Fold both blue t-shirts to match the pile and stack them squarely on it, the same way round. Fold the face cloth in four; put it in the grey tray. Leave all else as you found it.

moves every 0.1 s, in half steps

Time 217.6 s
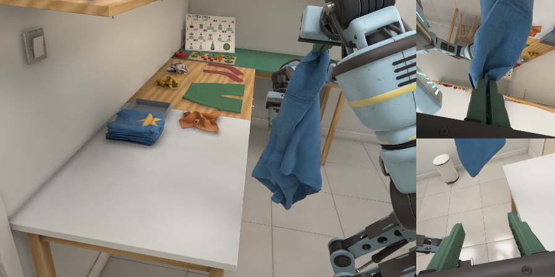C529 R570623491486553416401500517060e635599590 L557537414515550585401500517004e585571339

B476519500
B483514500
B489509500
B495504500
hold
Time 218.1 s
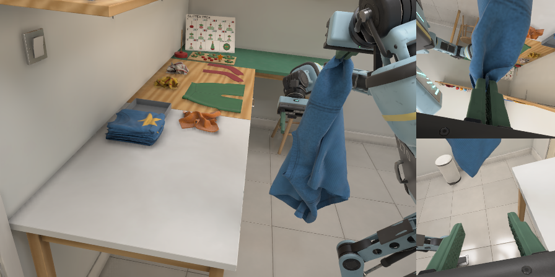C529 R577624483486553416401500517060e642599581 L564537405515550585401500517004e592571331

hold
hold
hold
hold
L500522512488490500500
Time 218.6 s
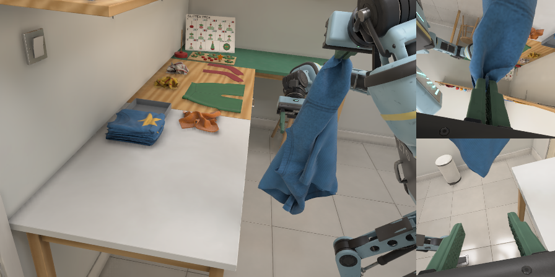C529 R577624483486553416401500517060e642599582 L564537406515550585401500517004e592571331

L500544526476480500500
L501552531472478500500
L502552529472478500500
L502552529472476500500
L502552529469476501500
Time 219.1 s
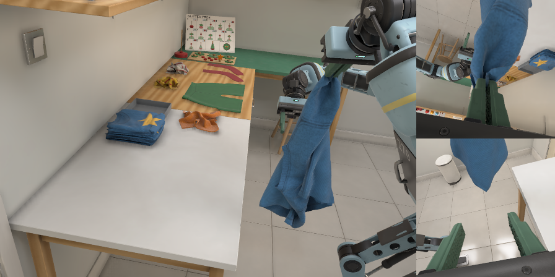C529 R577624483486553416401500517060e642599582 L564549413501568573400502499004e592569331

L502550527469478501500e498480510
R500504502 L502548527472478500500
R500520510 L503544523474476496500
R501536518 L503540521477474492500
R501544522 L503538519479472491500
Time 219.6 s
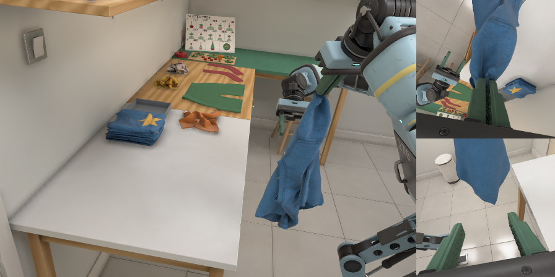C529 R577628485486553416401500517060e643600582 L565563420488586550403501475004e590564336

R500546524 L503536519479472489500
R500546524 L501536518477472488500
R503546523 L501536518479472491500
R502546525500502500500 L503536517479474491500
R500546524 L505536517479474491500
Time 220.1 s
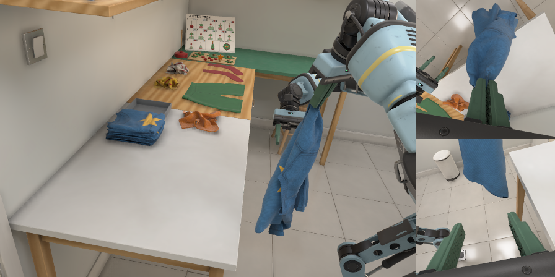C529 R578640492486553417401500517060e648605583 L565573425486595529413503450004e587560344

R501544522 L505536519479472491500e490478539
R501542520e510508502 L503534517479472491500
R502532516e506504501 L502520510487470492500
R501518508e504502501 L501508506497466493500
R500512502500500500500e502504500 L500504502501464496500
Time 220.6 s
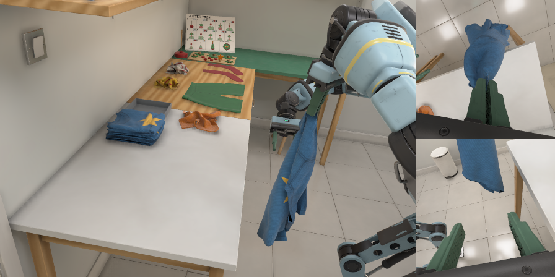C529 R578650496485553417402500517060e651607583 L566580429489599512431501428004e585556352

R500510502e500502500 L500502502501464496500
R501512504 L501504504501464496500
R501510504 L501502504501466496500
R501510504 L499502504501466496500
R499510504 L500502502501464496500
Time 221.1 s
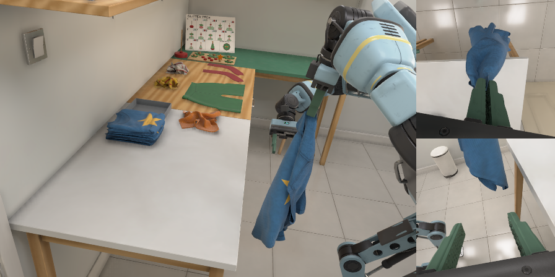C529 R579653497485553417401500517060e651608583 L566581429489599509458503409004e585554354

R499510504 L502504502501464496500
R500510502 L501504504499466496500
R500510502 L499504504499466496500
R499510504 L499502504501464496500
R501510504 L502502502501464496500
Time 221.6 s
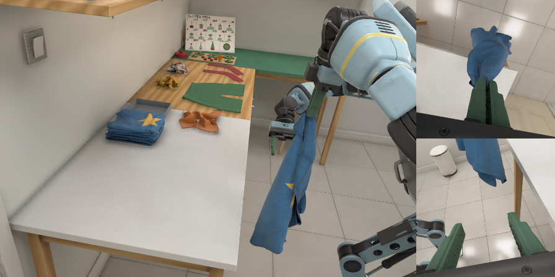C529 R578655498485553417401500517060e651609583 L566582430491599505487504401003e585552356

R502510502 L502504502501464496500e505486505
R501510504 L501504504500464498500
R499510504 L501502504500464498500
R499512504 L501502504499466496500
R500512502 L499504504499466496500
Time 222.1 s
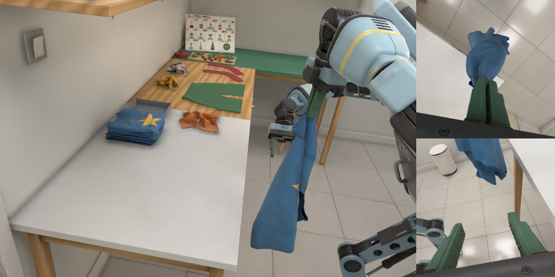C529 R579658499485553417401500517060e651610583 L567583431493600502524504403003e586549358

R501510504 L499504504501464496500
R501510504 L502502502501464496500
R501510504 L502502502501464496500
R500510502 L501504504501464496500
R500510502 L501504504501466496500
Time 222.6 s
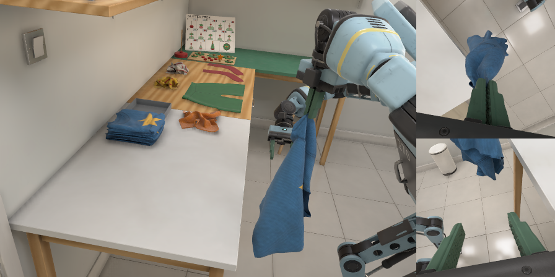C529 R579661500485553417402500517060e652611583 L567584432496600501552503415003e586548359

R501512504 L501504504499466496500e505488507
R501512504 L501504504499464496500
R499510504 L501502504500466498500
L500500502500480498500
L500500500
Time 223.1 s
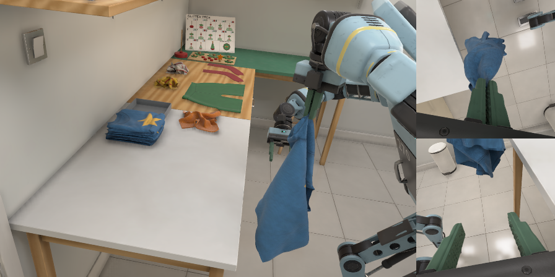C529 R579664501485553417402500517060e652612583 L567584433500600500576500436003e587546361

hold
L500500500500500500500
hold
hold
hold
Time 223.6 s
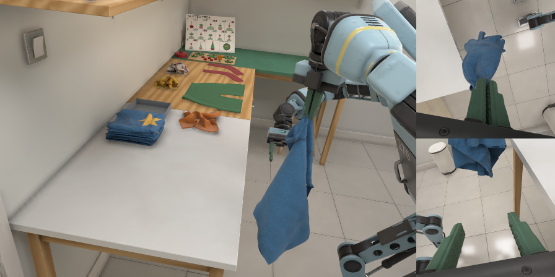C529 R579664501485553417401500517060e652612582 L567584433500600500577500436003e587546361

hold
hold
hold
hold
hold
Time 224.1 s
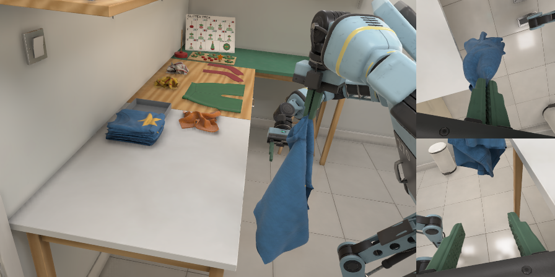C529 R579664501485553417401500517060e652612582 L567585433500600500577500436003e587546361

hold
hold
hold
hold
hold
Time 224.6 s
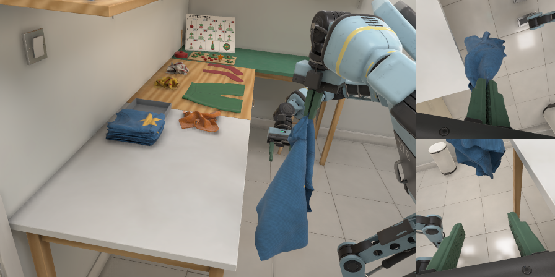C529 R579664501485553417401500517060e652612582 L567585433500600500577500436003e587546361

hold
hold
hold
hold
R505496481496510501497 L500500500500492500500
R512490461491520505496 L500500500500484500500
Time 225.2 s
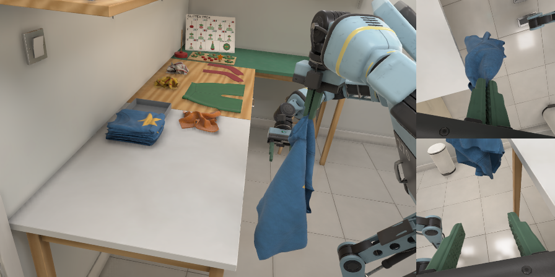C529 R579663499483552416402500520057e653612583 L567585433500600500578500437003e587546361

R515486454491524505500 L502500500500482500500
R513486457491524505500 L502498500500482500500
R511488455491524505500e505492505 L500500500500480500500
R512488459491522505496e497486504 L498500500500482500500
R509488469493516505500 L500500500500486500500
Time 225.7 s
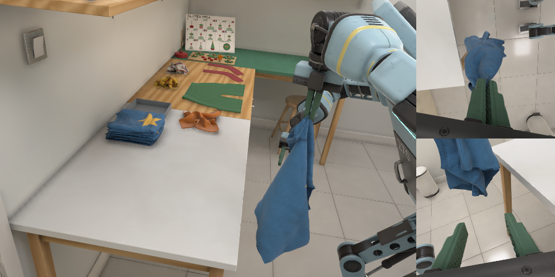C529 R583660487463544418409498541052e655611584 L567585433500600500588500452003e587545361

R505492479495512503500 L500498500500490500500
R507494479496508501500e492500497 L500500500500494500500
R510494475494504501500e511532494 L500500500500494500500
R507496481496508501500e532560489 L500500500500494500500
R504498486498512502500e537566485 L500500500500492500500
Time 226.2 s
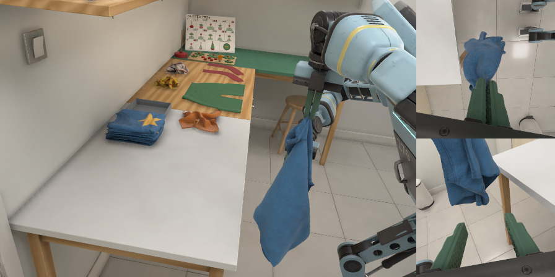C529 R585658481455539420412498548052e657616583 L567585433500600500591500458003e588545361

R503494482497516504500 L500500500500488500500
R506492475495516505497 L500500500500488500500
R507488467493518505500 L500498500500486502500
R510488463491522505500 L500500500500484502500
R512486459491524507500 L500500500500482500500
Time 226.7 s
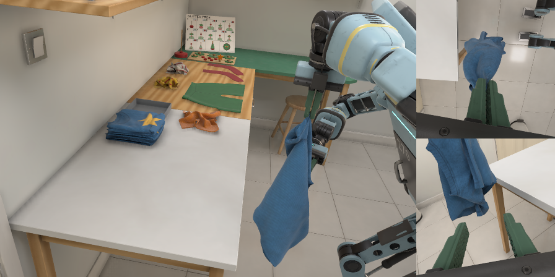C529 R587655473442533426421498561049e666635575 L567585433500600500595500470003e588544361

R512486459491524507496 L500500500500480500500
R512484459491524507500 L500498500500480500500e508488499
R512486459491524505500 L500498500500482500500
R509490471493518503500 L500500500500488500500
R504494486 L500500500500494500500
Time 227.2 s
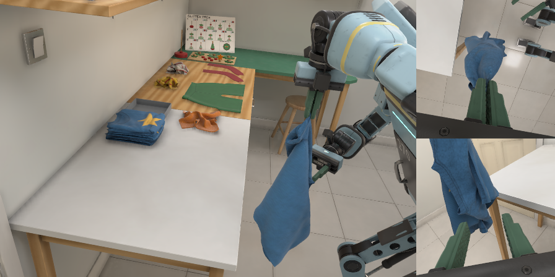C529 R590651463426525437435500576045e679657554 L567585433500600500599500485003e589542361

R500498498500502502500 L500500500
hold
hold
hold
hold
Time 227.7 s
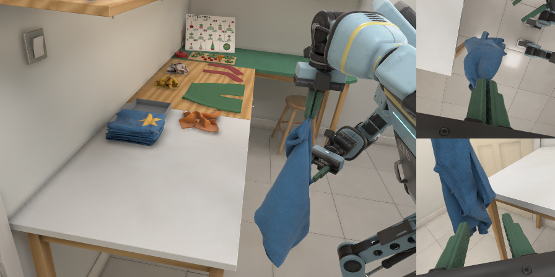C529 R590651463426524438436500577045e680658553 L567585433500600500599500486003e589542360

hold
hold
L502500498
hold
hold
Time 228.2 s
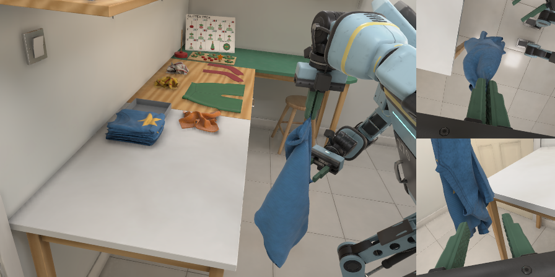C529 R590651463426524438436500577045e680658553 L567585433500600500599500486003e589542360

hold
hold
hold
hold
hold
hold
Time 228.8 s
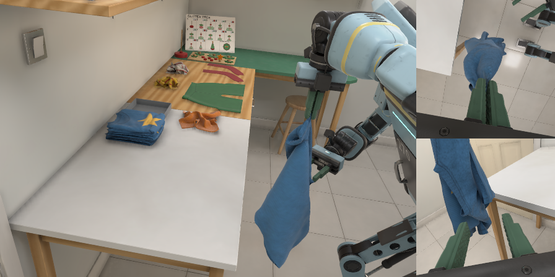C529 R590651463426524438436500577045e680658553 L567585433500600500599500486003e589542360

hold
hold
hold
hold
hold
R485504490500500500497
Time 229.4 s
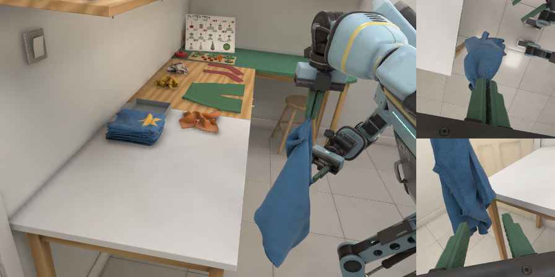C529 R590651463426524438436500577045e680658553 L567585433500600500599500486003e589542360

R469508477500500500495
R462510474
R461510476
R464508474
R464508474500500500496
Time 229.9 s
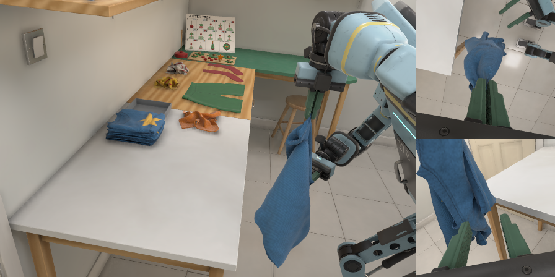C529 R580654456426524438436500577036e671662546 L567585433500600500599500486003e589542360

R463508476
R465508476
R478504484
R493502495
hold
hold
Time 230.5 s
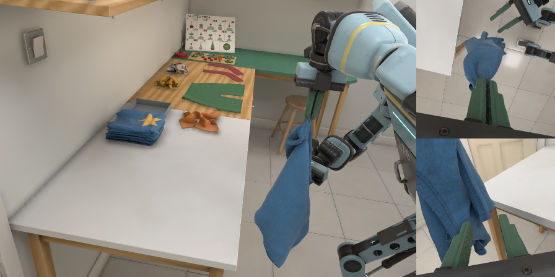C529 R574655452426524438436500577036e664664541 L567585433500600500599500486003e589542360

hold
hold
R489502492
R480504483
R475504478
R475506478
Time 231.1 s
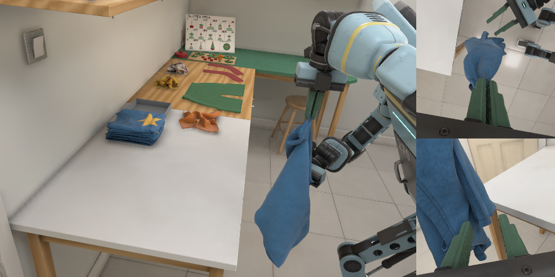C529 R570656449426524438436500577036e661665538 L567585433500600500599500486003e589542360

R477506478
R477506478
R477504478
R477504480
R486502488
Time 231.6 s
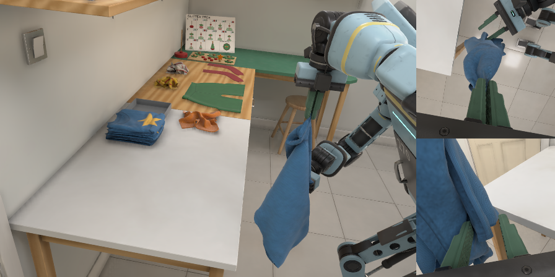C529 R564657443426524438436500577036e655666531 L567585433500600500599500486003e589542360

hold
hold
R500500500500500500488
hold
hold
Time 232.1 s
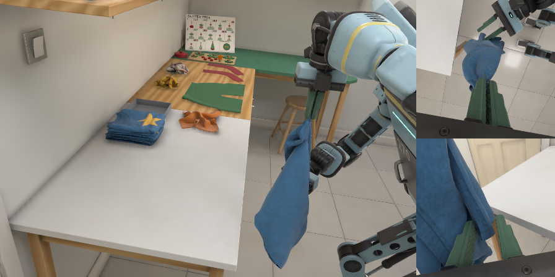C529 R563657443426524438436500577024e655666531 L567585433500600500599500486003e589542360

hold
hold
hold
hold
hold
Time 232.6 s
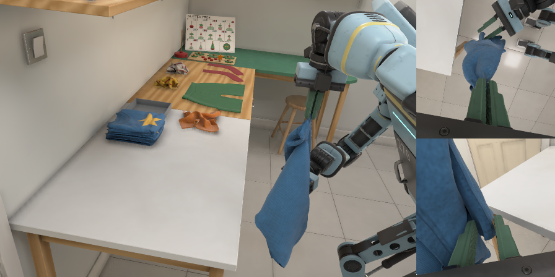C529 R563657443426524438436500577024e655666531 L567585433500600500599500486003e589542360

hold
hold
hold
hold
hold
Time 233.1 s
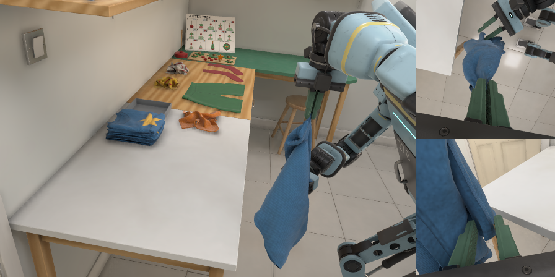C529 R563657443426524438436500577024e655666531 L567585433500600500599500486003e589542360

hold
hold
hold
hold
hold
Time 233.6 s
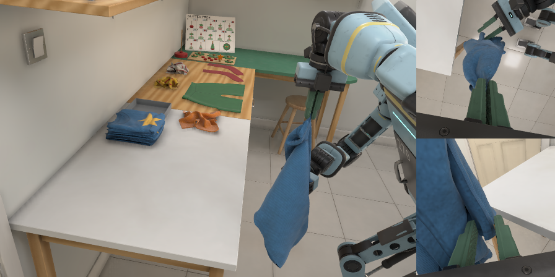C529 R563657443426524438436500577024e655666531 L567585433500600500599500486003e589542360

hold
hold
hold
hold
hold
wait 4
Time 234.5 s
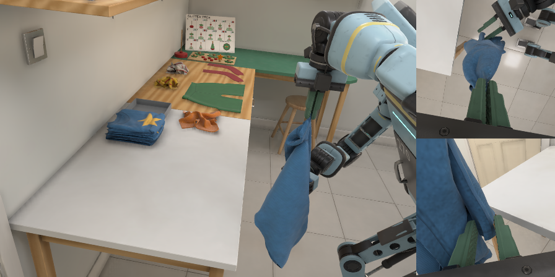C529 R563657443426524438436500577024e655666531 L567585433500600500599500486003e589542360

hold
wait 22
R500500500500500500490
R500500500500500500490
R500500500500500500497
hold
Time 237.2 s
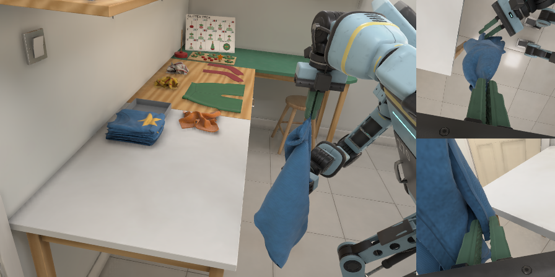C529 R563657443426524438436500577012e655666531 L567585433500600500599500486003e589542360

hold
hold
R500500500500500500494
R500500500500500500494
hold
hold
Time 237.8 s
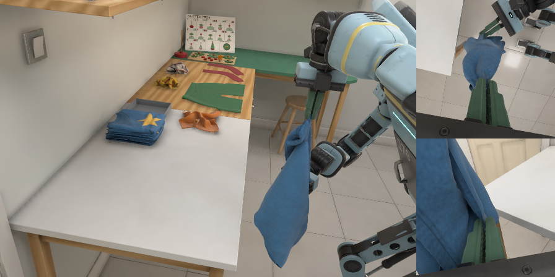C529 R563657443426524438436500577003e655666531 L567585433500600500599500486003e589542360

hold
hold
hold
hold
hold
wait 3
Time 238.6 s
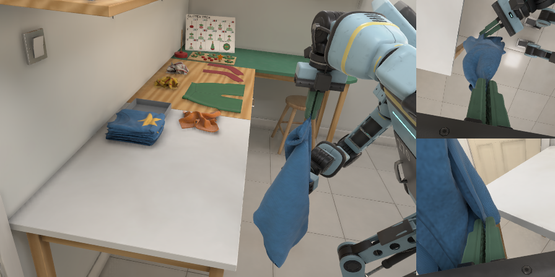C529 R563657443426524438436500577003e655666531 L567585433500600500599500486003e589542360

hold
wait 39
R502500502500496500500 L500500500500514500500
R501500504500490498500 L500500500500526500500
R501500508503486496500 L498502500500530500500
R502500512503486496500 L498504500500532500500
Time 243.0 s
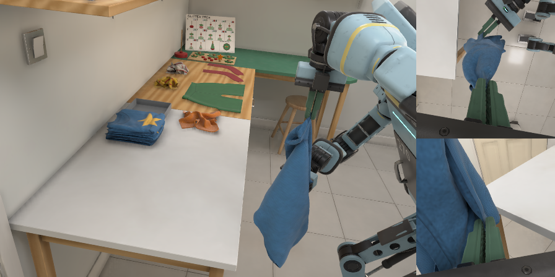C529 R564657443430525433431500573003e651663536 L567585433500600500596500472003e589544360

R503502517505488497500 L498504498500532500500
R505502519507488495500 L501504496500532500500
R505502521507488493500 L501506496500532500500
R506502525507486493500 L498506498500530500500
R508500529509486493500 L498508498500530500500
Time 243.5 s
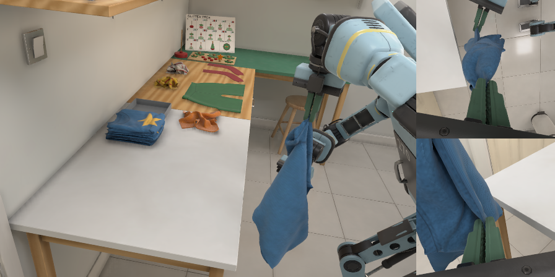C529 R565658449439532427423500564003e645653549 L567586432500600500583500445003e587547359

R507500531511488492500 L501508496500532498500e497508495
R507498531511488492500 L499508494500532498500e499506496
R509496534511488492500e477442547 L499508494500530500500
R509496536514486490500e479440545 L499512496500530500500
R508494538514486490500e482442540 L499510496500532500500
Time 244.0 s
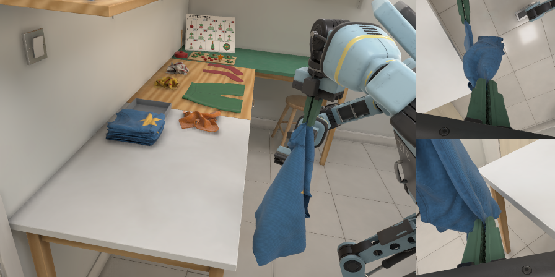C529 R567657458451545425416500555003e639639561 L567589431500600500564500423003e586549358

R510494540516488490500 L497512493500532500500
R510492540516488490500 L499512494500532500500
R510488540518486491500 L499512494500530500500
R508486542518486491500 L499512494500530500500
R510484540518488491500 L497512493500532500500
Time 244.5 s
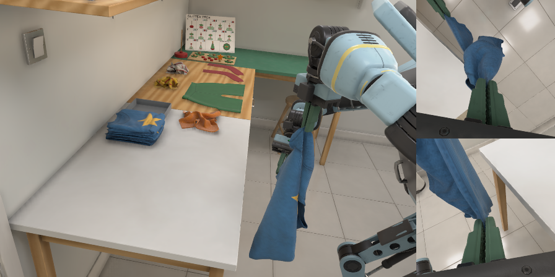C529 R569654469464560428411500545003e637626569 L566592429500600500539500408003e584553356

R510482540520488491500 L499514494500532500500
R510478538519486493500 L499514492500530500500
R510476540519486493500 L497514491500530500500
R510474538520488491500 L497514493500532500500
R509470536521488493500 L499514494500532500500
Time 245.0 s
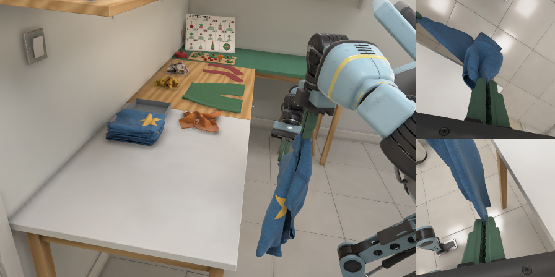C529 R572648480477574437406500534003e634617573 L566596427500600500510500400003e583558354

R507468533521488493500 L499514494500530500500e499508494
R507468531521488493500 L497514493500530500500e499508494
R508468529521488493500 L497514493500532500500e499510494
R508466528521486495500e482464499 L499514492500532500500
R506464525521486495500e480462497 L499514492500530500500
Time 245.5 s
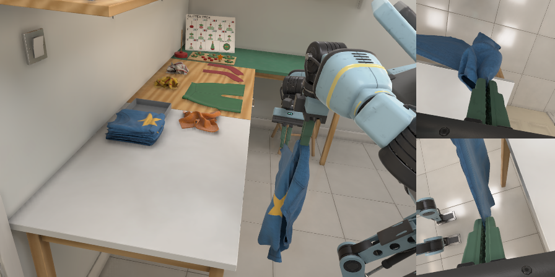C529 R574640488488586450403500523003e630607573 L565600426500600500480500402003e583561352

R507462521521488497500e479462493 L497512493500530500500
R507464519519494495500 L497514493498532500500
R503462519519498497500 L499512494500532500500
R504462515519500497500 L499514494500532500500
R504462511519500497500 L499512494500530500500
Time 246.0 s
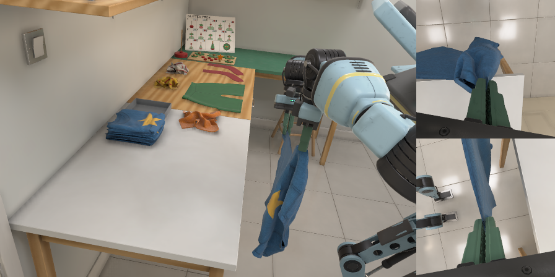C529 R575629493494594466402500517003e624598571 L565603424500600500453500412003e582564350

R504464511519500497500 L499512494500530500500
R503464509519500497500 L499512494500532500500
R503464507517500497500 L497510493500532500500
R503466505514500498500 L497510495500530500500
R502470502514500498500 L499510496500530500500
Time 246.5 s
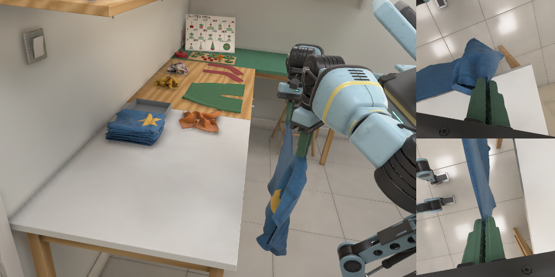C529 R576620495496598481402500517003e619590567 L564607422500600500429500429003e581568349

R502472502514500498500 L501508496500532500500
R502472500512500498500e486464484 L499508496500532500500
R502476500510500498500e492460489 L499508496500530500500
R500478500509500497500e494466489 L500506498500530500500e503500496
R500482498509500497500e493474491 L500504498500532500500
